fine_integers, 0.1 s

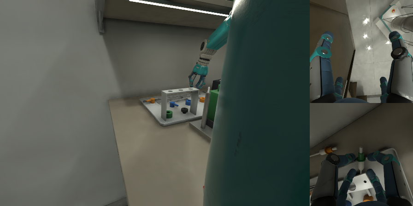R 293 -840 56, 25 -8 -96, -91 32 -26, 37, tips 0 -25 123, 25 0 123, 0 25 123, -25 0 123. L 358 398 277, 0 0 -100, 0 -100 0, 126, tips 0 73 123, 73 0 123, 0 -73 123, -73 0 123. Base. Head -60 20. Camera 123 -80 219, 47 -81 -35, -86 -51 0
29318,-84009,5570,-17118,24203,-3206,3653,0,-2497,12314,2503,0,12326,0,2497,12283,-2488,0,12318,35780,39799,27729,31414,3,-19,12610,0,7273,12311,7280,0,12308,0,-7280,12308,-7279,0,12309,0,0,0,-10393,3574

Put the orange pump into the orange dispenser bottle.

29447,-83852,5250,-17118,24205,-3207,3686,0,-2519,12321,2535,0,12336,0,2530,12293,-2563,0,12318,35761,39804,27732,31414,3,-10,12610,0,7274,12311,7282,0,12307,0,-7280,12308,-7281,0,12308,-8,-1,4,-10389,3574
